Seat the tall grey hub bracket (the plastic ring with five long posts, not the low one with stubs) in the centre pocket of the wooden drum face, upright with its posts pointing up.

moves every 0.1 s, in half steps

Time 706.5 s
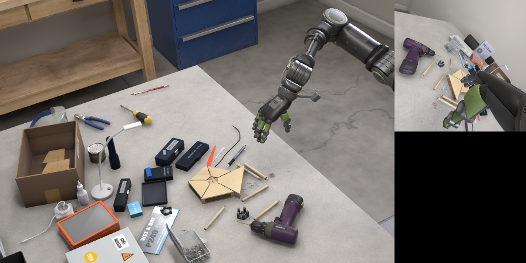C535 R532775624500600500411500454083t516498613i525600610m507602614r489602610l471598591e592723705

R502498499
hold
Rr499492502l500498501
Rr498467499l501481506
Ri501500500r499446480l502457498
Rr500453457l503449477
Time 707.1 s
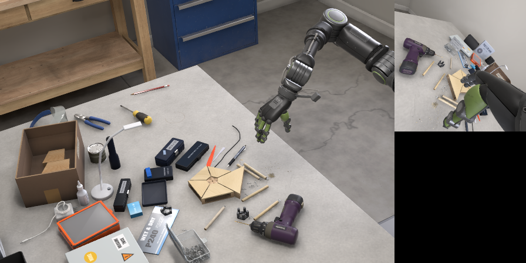C535 R532775624500600500411500454083t516498613i525600610m507602614r487571610l471579596e592723705

Rr501476455l503464464
hold
Rr500501489l500500485
Rr500500496l500501494
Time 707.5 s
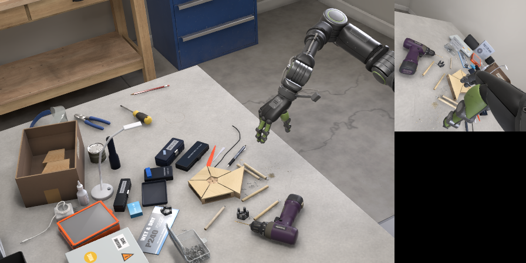C535 R532775624500600500411500454083t516498613i526600610m507602614r488546565l474543561e592723705

R493502488t500506500i500495502m500494500
R479504468t500512500i500490503m500488500r500500499
R465506444498500500500m500488500
R453508424t500511500i500490502m500488500
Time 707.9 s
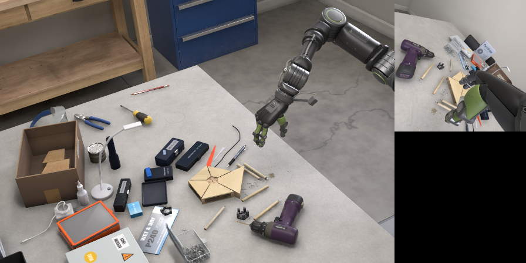C535 R528776618500600500411500454069t516507614i526592612m506592614r488546563l474544559e588719698

R448512414496502499500i500493501m500494500
R443514409496502499500t501510500i499496501m500495500r500500499l500500499
R443518409t500500499i500501500r500501500e459516401
R443522409496500501500t500502500i500499500m500497500
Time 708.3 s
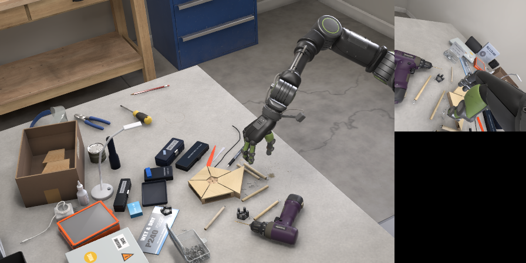C535 R516779600502600498411501455054t517516613i526587613m506585614r488546563l474544558e580718677

R444530411t499501500i500497500r500500501
R445538416496500501500t500503500
R451552424496502501500i500500501
R459566436496502501500t500501500
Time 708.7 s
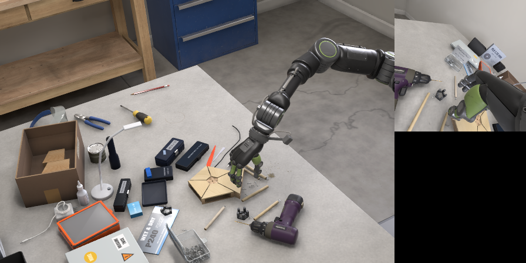C535 R505788582503600496411501455051t516517613i526584613m506584614r488546564l474544558e575728657

R471566451
R483556471498500501500t500505499i500498500m500497499
R493538488t500501500i500498500m500499500
R497516497t500499500
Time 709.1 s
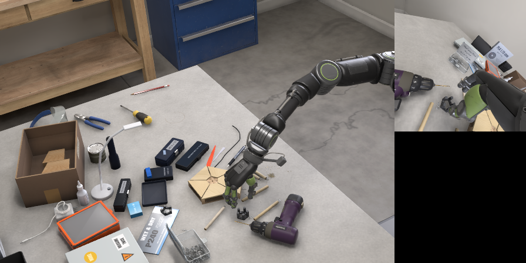C535 R501800575504600494410501455046t516520613i525582614m506582614r488546564l474544558e575740646

R500502500t500498500
hold
hold
hold
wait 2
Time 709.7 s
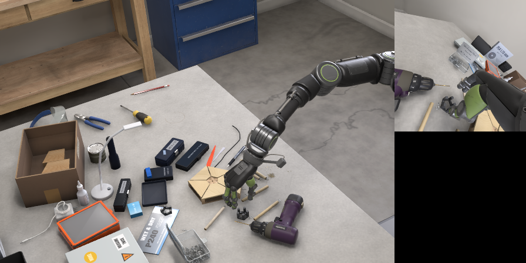C535 R501801575503600494410500456047t516518613i525579614m506583614r488546564l474544558e575740645

hold
R504496501
hold
hold
R502498499
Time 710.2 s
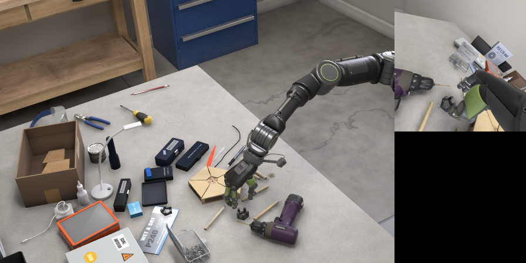C535 R501800575503600494410500456047t516518613i525579614m506583614r488546564l474544558e575739646

R502502499
R504518499
R504534501
R504542501
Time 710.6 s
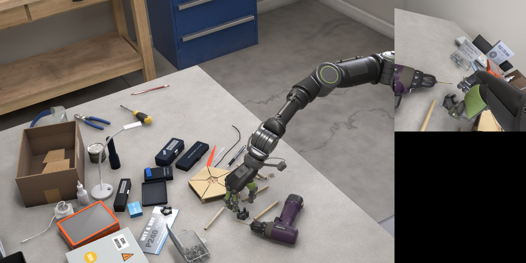C535 R501805575503600494410500455047t516518613i525579614m506583614r488546564l474544558e575741645

R504542501
R502532499
R502518499
R502508500
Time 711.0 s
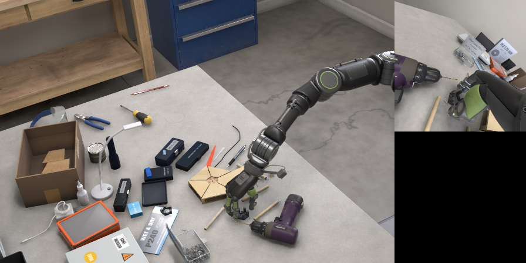C535 R501811575503600494410500456047t516518613i525579614m506583614r488546564l474544558e575745644

R502502500
hold
hold
Rt500503500i500495500m500497500
Rt500505500i500494500m500495500
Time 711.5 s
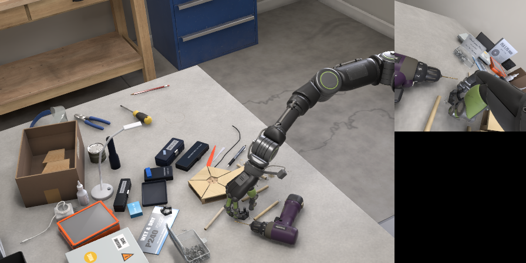C535 R501812575503600494410500456044t516519613i525576614m506581614r488546564l474544558e575745644

Ri500494500
Ri501494500m500495500
Rt500503501i501495500m500495500
Rt500503501i500495500m500495500
